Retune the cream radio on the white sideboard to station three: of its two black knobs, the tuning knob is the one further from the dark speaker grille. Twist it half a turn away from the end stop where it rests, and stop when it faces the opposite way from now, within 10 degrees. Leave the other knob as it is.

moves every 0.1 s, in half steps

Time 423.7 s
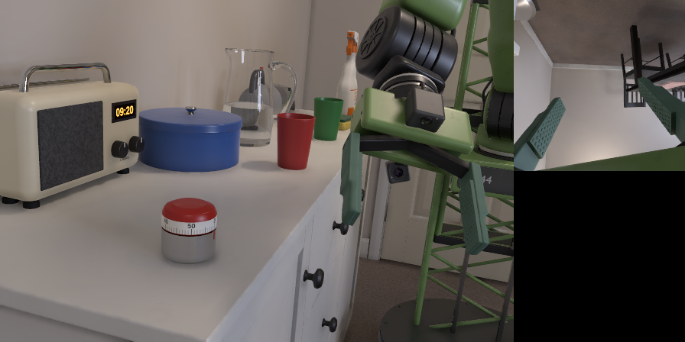C515 R536540358489557419598518500104e583409461

hold
B500500495
B500500482
B500500465
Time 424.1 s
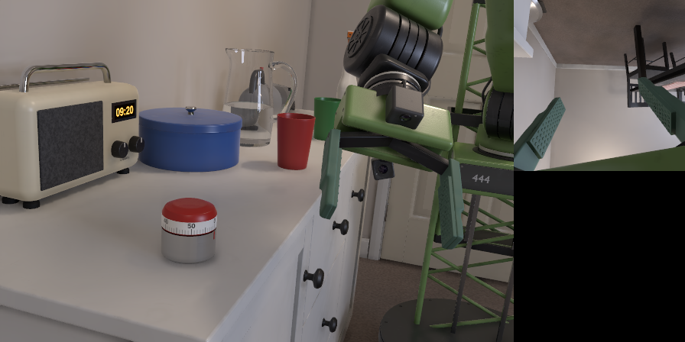C515 R531540360487557419598518498104e580409463

B500500450
B500500440
B500500435
B500500436
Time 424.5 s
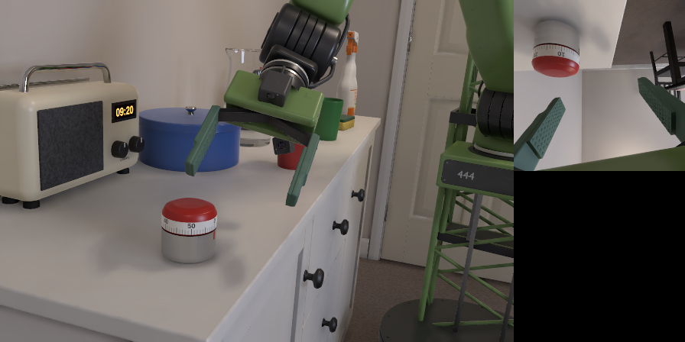C515 R497540386474557422596518481104e563409479

B500500443
B500500454
B500500469
B500500487
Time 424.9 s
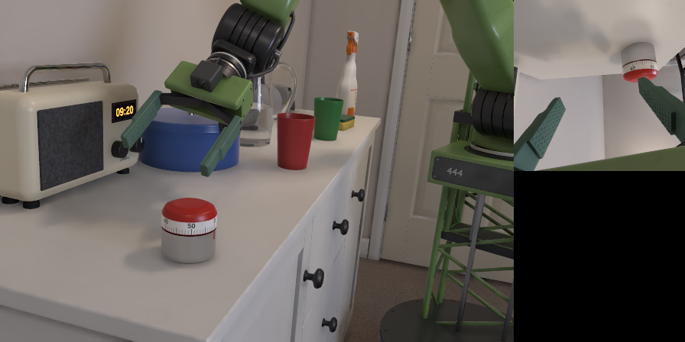C515 R471540412463557427593518467104e551409493

hold
hold
hold
hold
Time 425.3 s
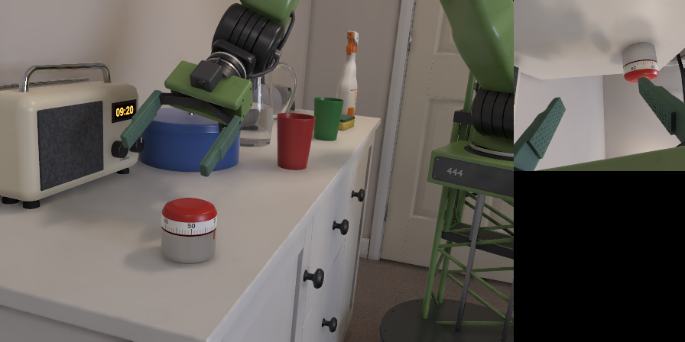C515 R472540412463557427593518467104e551409494

R497502506509498506497
R496502512521496510493
R495502515528494513500
R493502519532492515496
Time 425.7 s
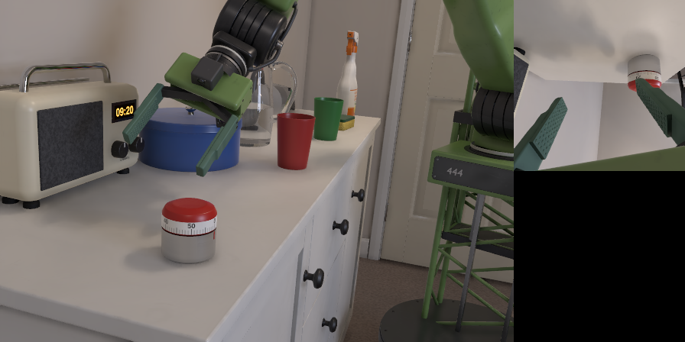C515 R471541414460565436592530474095e553407494

R491502519534492516500
R493500519536490516496
R493500519536490516500
R492500521534492514496
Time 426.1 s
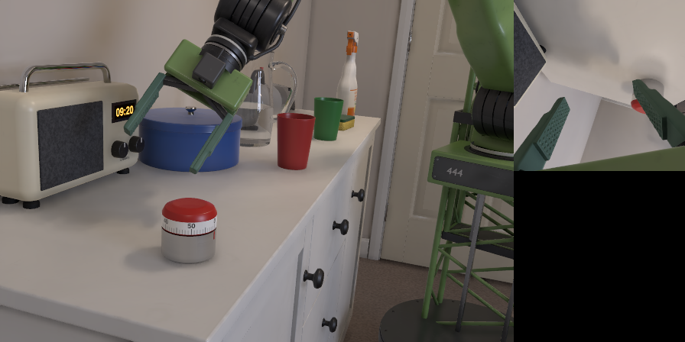C515 R469541418456574449589545489089e557405493

R492498521535490512500
R492498521535490512495
R492496521535490512500
R495496519535490512496
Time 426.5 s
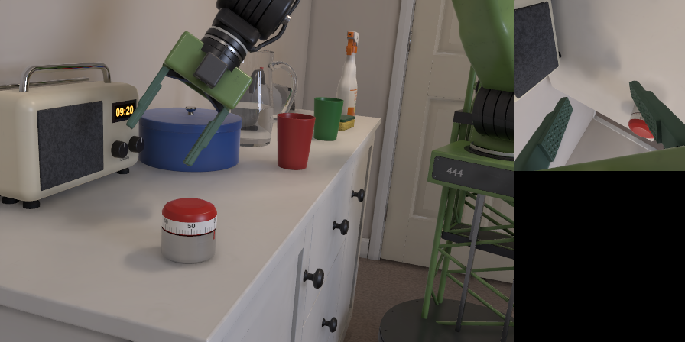C515 R467540424451581468583554511078e560403491

R495494519537488510500
R495496519537488508496
R494494521535488508500
R492492521535488508495
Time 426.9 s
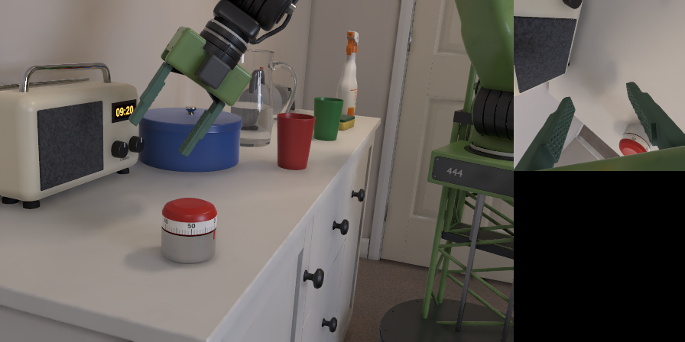C515 R466539428448584486577553534069e562403488

R494492521535490508500
R495494519536490506496
R495492519537488506500
R494494521538488504495
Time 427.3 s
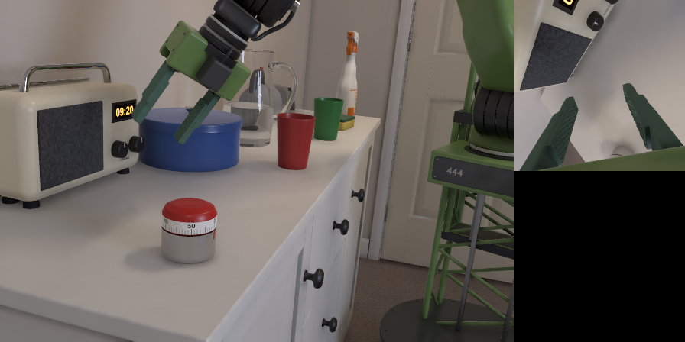C515 R465537433445583505571544555060e563404484

R496494522536488504500
R497492520536490504495
R497490520536490502500
R497492520536488500496
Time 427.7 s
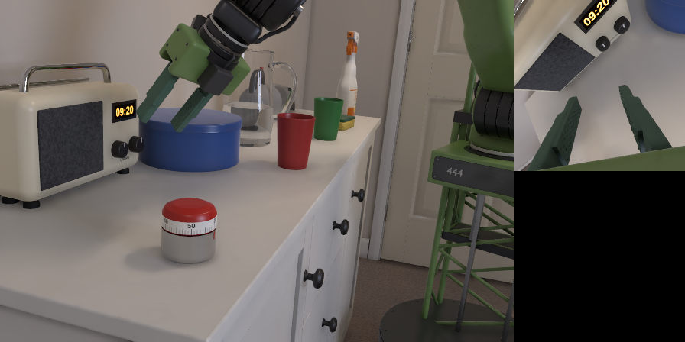C515 R464536437442579520566530569052e564407480

R496492522537490498500
R497494518537490498495
R497496520537490498500
R499494520537490496495
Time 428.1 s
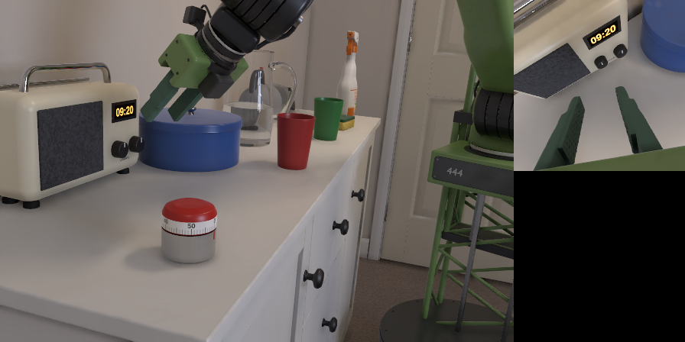C515 R464534441441572536559508580043e563410476

R497496520537490494500
R497498520537492494500
R497500520537492494500
R497500520536492492500
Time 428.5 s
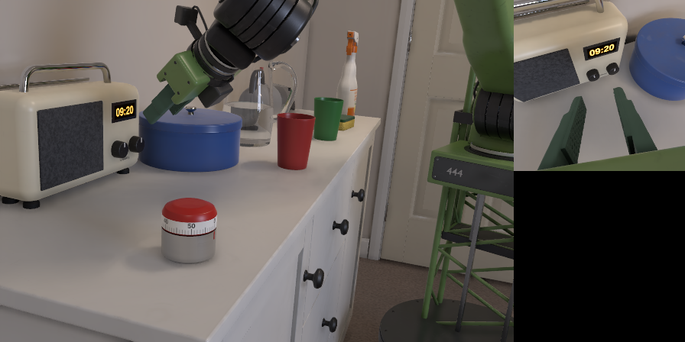C515 R463534446441561553552478582038e561415471

R499500520536492490500
R497504520536492490497
R497506520535492487500
R497508520535492486500
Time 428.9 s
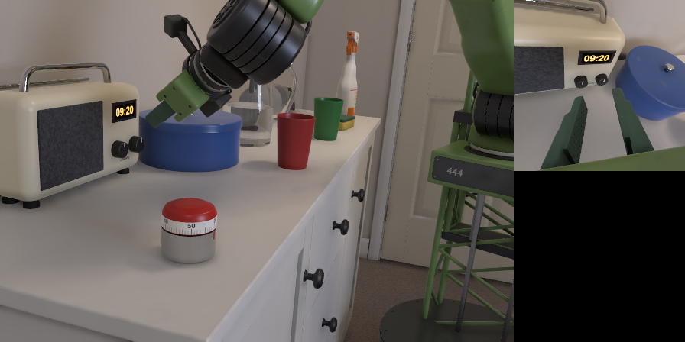C515 R462534450443552563545456577035e558420468

R495512519535492486500
R494514521535492484500
R494518523533492483500
R492524523531492483500
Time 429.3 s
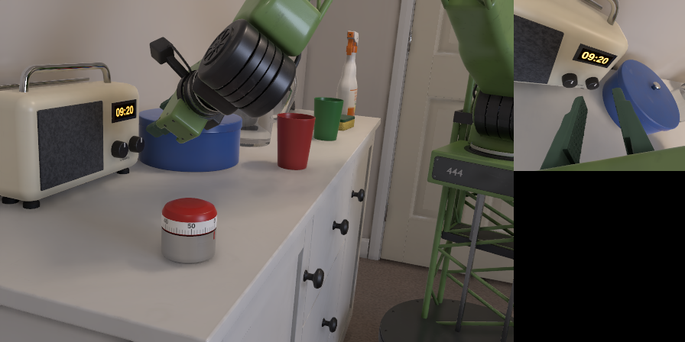C515 R461538455444540573532429563035e553427464

R492524521527494482500
R493522517521494483500
R494512509512496490500
hold
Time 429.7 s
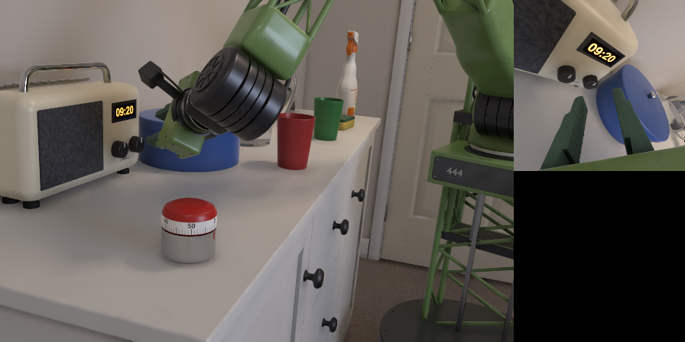C515 R459542458445536576522419554035e549432462

R500502500
hold
hold
hold
R488516512
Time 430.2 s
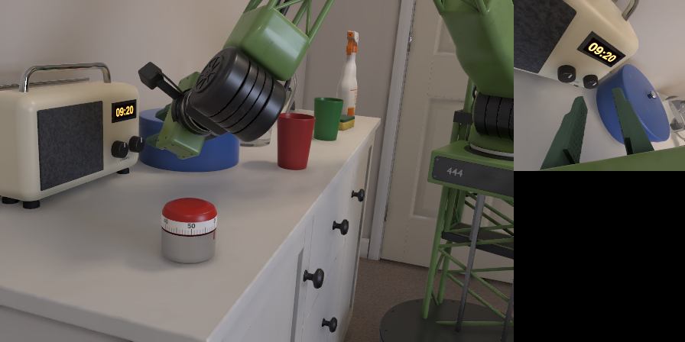C515 R459542459445536576522419554035e549432462

R476532524
R468538531
R472528532
R475522530
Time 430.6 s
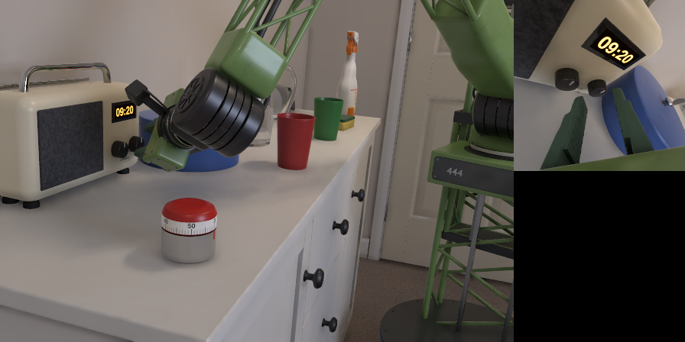C515 R454549465445536576522419554035e543436464

R479516527
R485510520
R489506514
R495504507
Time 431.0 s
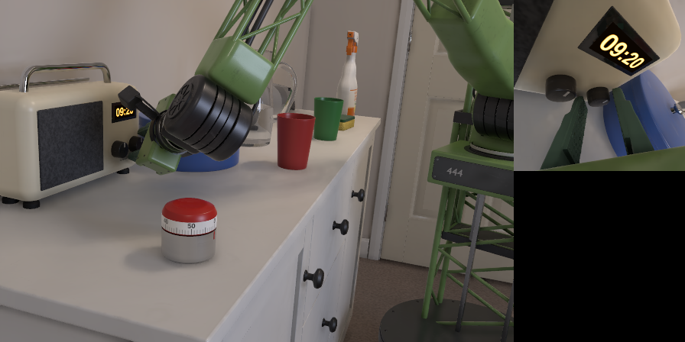C515 R450552470445536576522419554035e540438467

hold
R500500500500498500483
hold
hold
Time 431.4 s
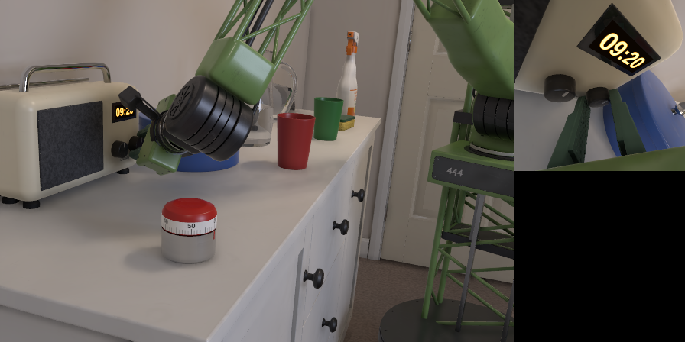C515 R450552470445536575522419554027e539438467

hold
R500500500498500502500
R500500498487500504500
R500502498478500509500
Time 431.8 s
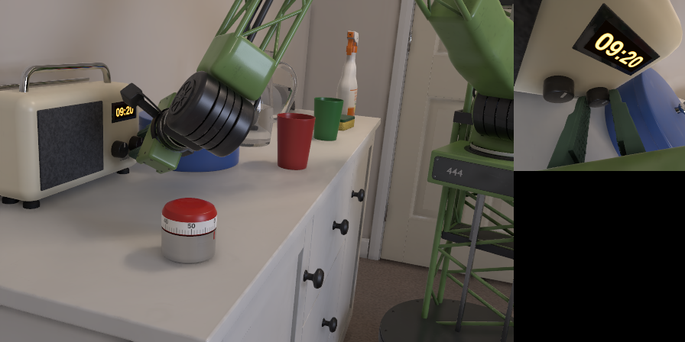C515 R450552470444539573523423559027e540436468

R498502498472500512500
R499502496467500513500
R499502496465500514500
R499502496467500515500
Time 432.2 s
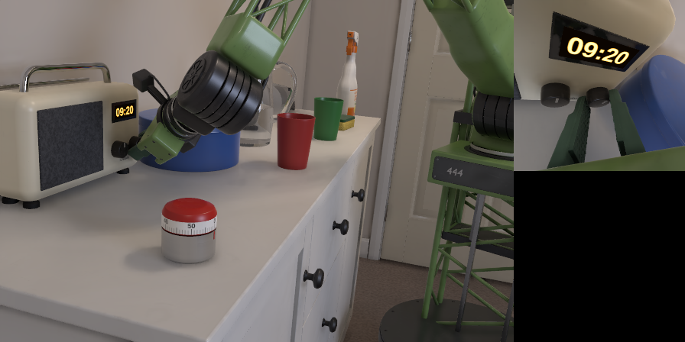C515 R449553469439550561530443576027e543429473

R499502496467502515500
R499502496467502515500
R499502496467502515500
R499500496467502515500
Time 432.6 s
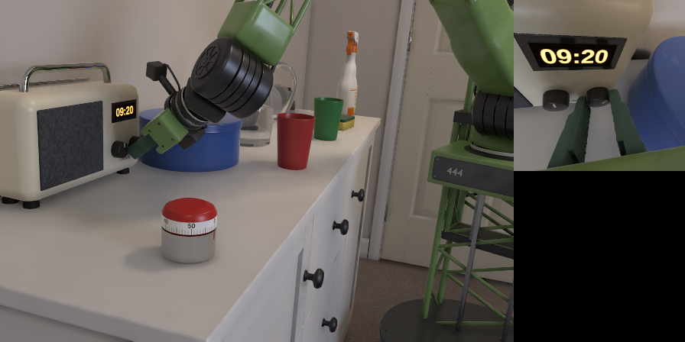C515 R449553468433558547535468588026e545423478

R499500496465502513500
R499500496465502513500
R498500498467502515500
R498500498467502515500
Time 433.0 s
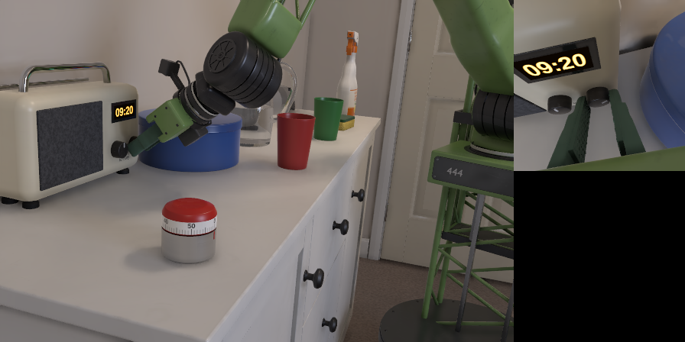C515 R449553467427561532537496593026e546418483

R500500498470502511500
R500500498476502510510
R500500500487502506500
hold
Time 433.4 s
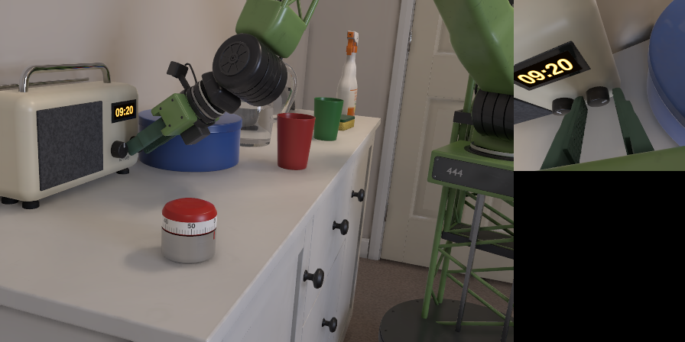C515 R449553467424560523537512592037e547416486

hold
R502498500
R508494499511500496500
R514488498522500491500
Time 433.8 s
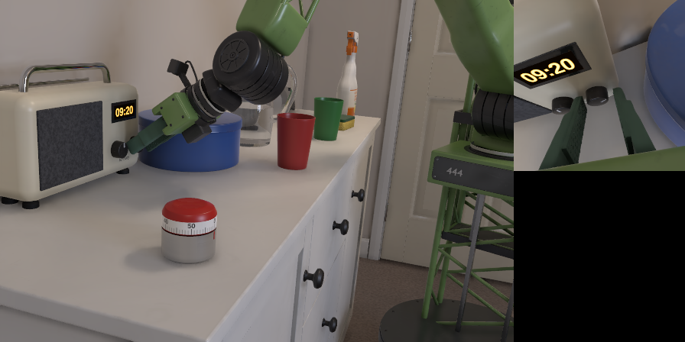C515 R450552467425561526537506593037e547416486

R517486495530500489500
R517486493533500487500
R513492494535500486500
R507494497535500486500
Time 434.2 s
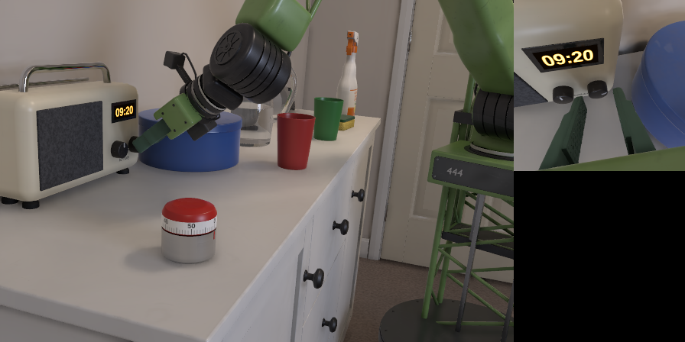C515 R453550465431560541536479591037e550417481

R502498498535500486500
R500498500535502487500
R500502500535502487500
R500502500533500487500
